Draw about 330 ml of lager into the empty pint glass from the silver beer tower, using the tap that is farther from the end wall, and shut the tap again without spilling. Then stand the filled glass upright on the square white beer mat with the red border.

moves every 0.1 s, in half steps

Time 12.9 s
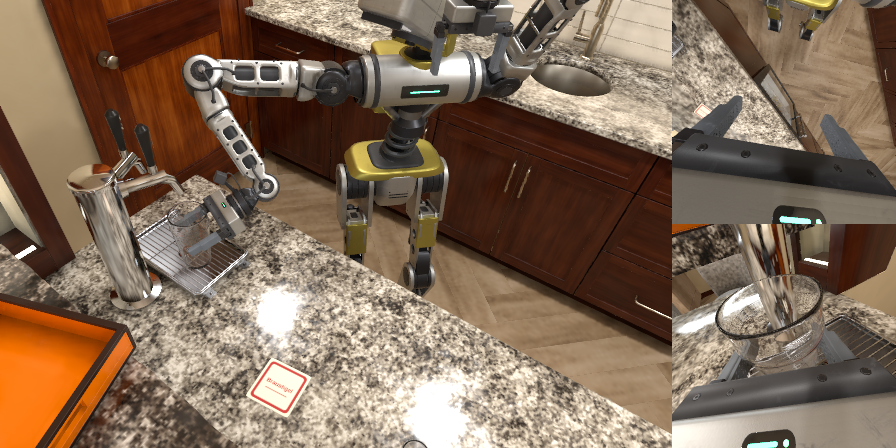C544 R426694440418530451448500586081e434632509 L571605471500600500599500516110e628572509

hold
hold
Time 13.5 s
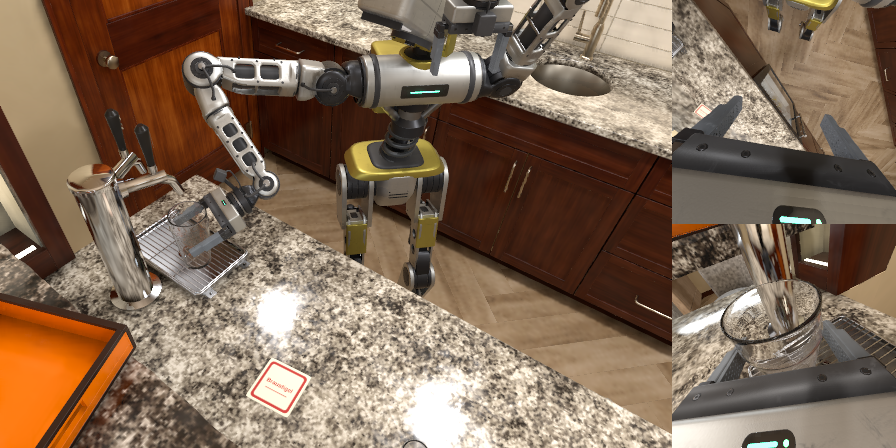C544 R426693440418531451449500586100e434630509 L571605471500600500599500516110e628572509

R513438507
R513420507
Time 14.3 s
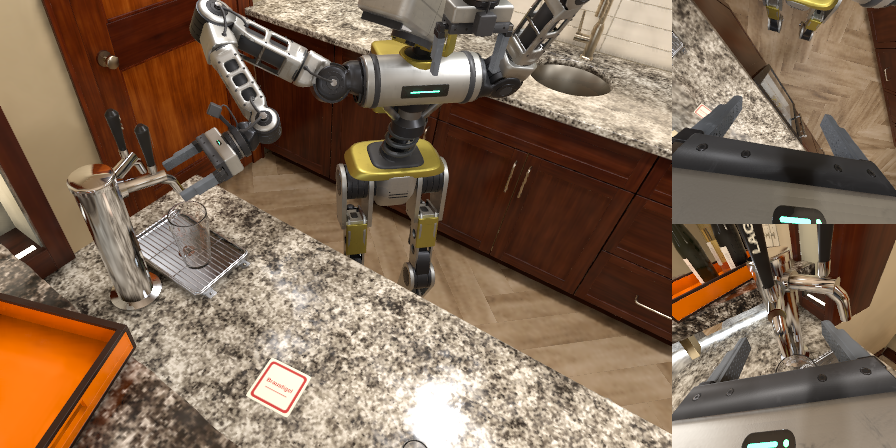C544 R428650441419531451449500586100e440607525 L571605471500600500599500516110e628572509

R491392492
R488396489
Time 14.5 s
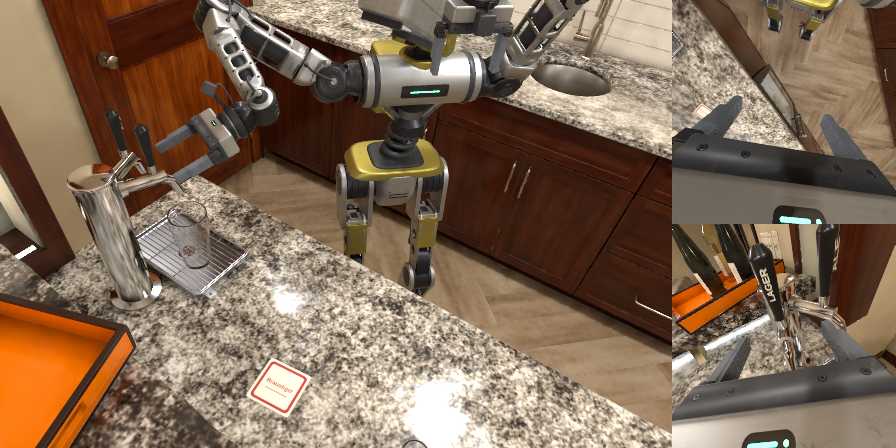C544 R427639440419531451449500586100e442603529 L571605471500600500599500516110e628572509

R478414484
R468436478
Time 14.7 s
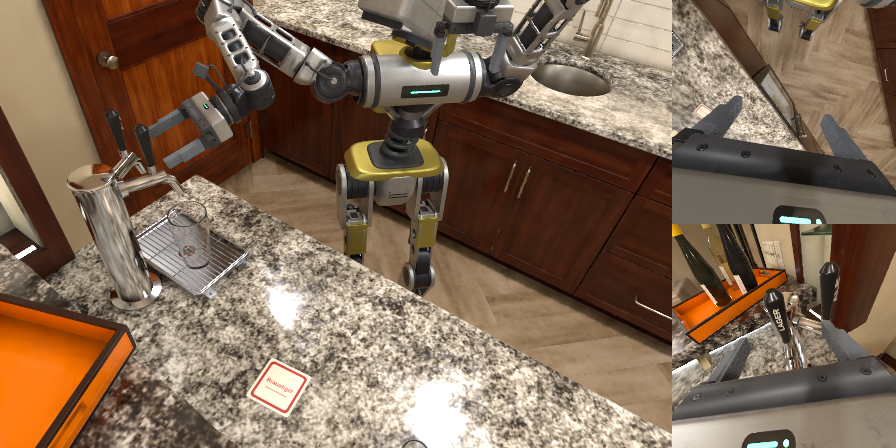C544 R426632439419531451449500586100e444601531 L571605471500600500599500516110e628572509

R463462474
R463482476e494508487
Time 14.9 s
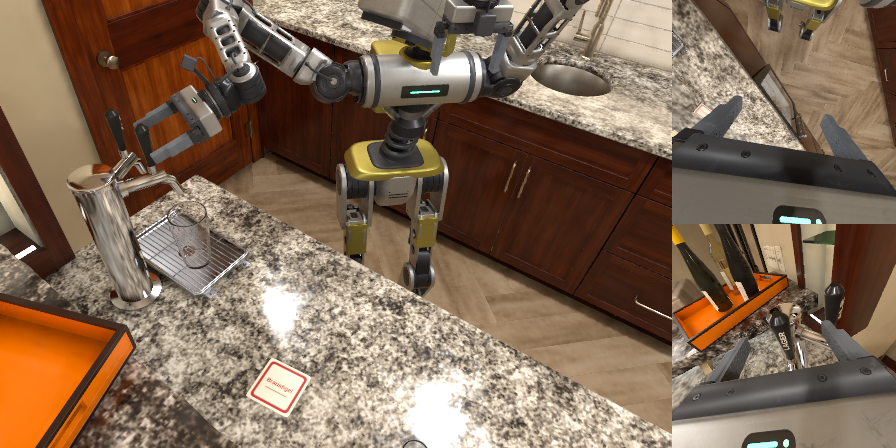C544 R422627436419531451449500586100e444601531 L571605471500600500599500516110e628572509

R477494486e493510492
hold
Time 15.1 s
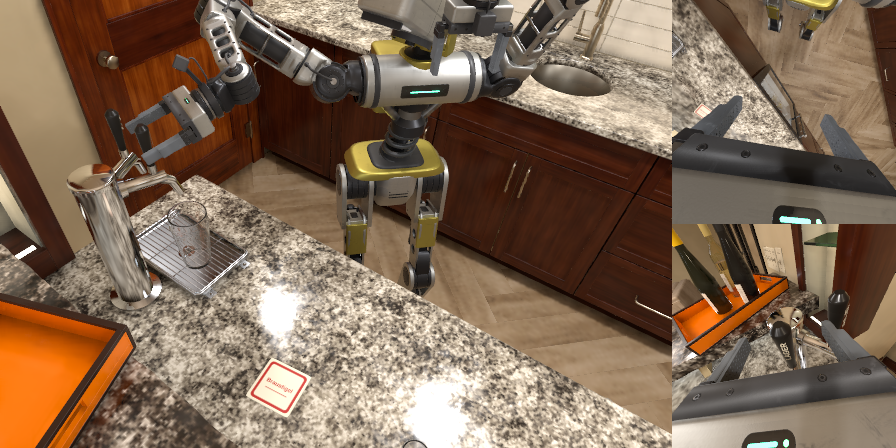C544 R419626434418531451449500586100e443602530 L571605471500600500599500516110e628572509

R500500500
hold
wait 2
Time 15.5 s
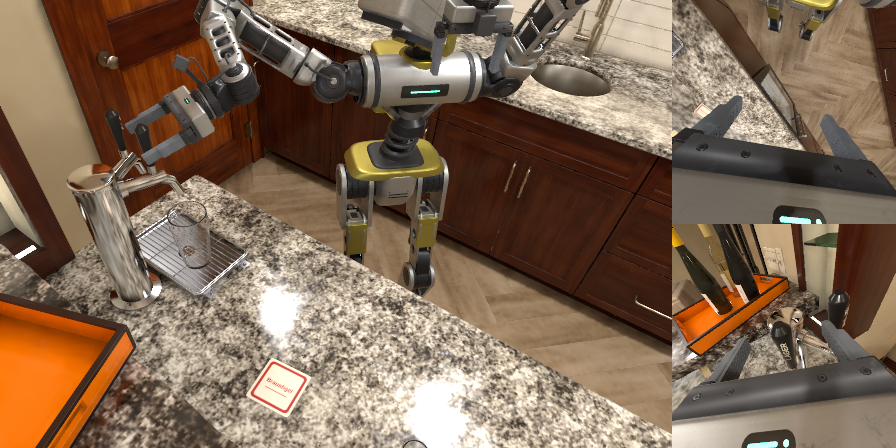C544 R419626434418531451449500586100e443602530 L571605471500600500599500516110e628572509

R501500504500500500460
R504500505500500500460
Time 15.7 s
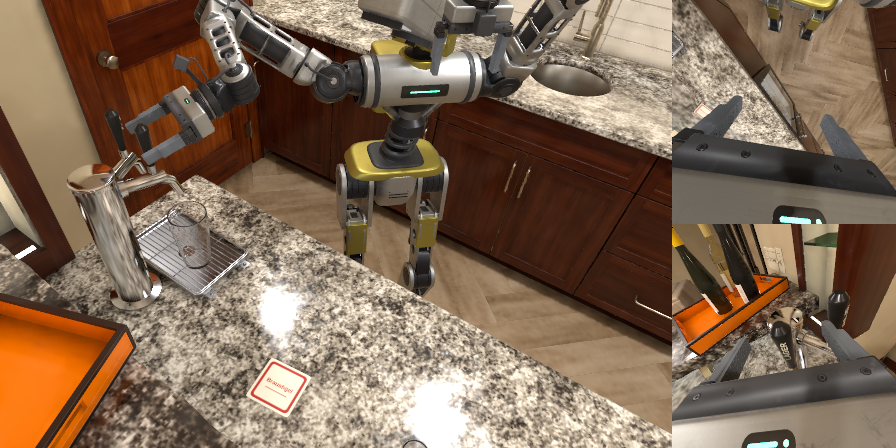C544 R419626434419531451448500586092e443602530 L571605471500600500599500516110e628572509

R501500504500500500460
R500500500500500500460
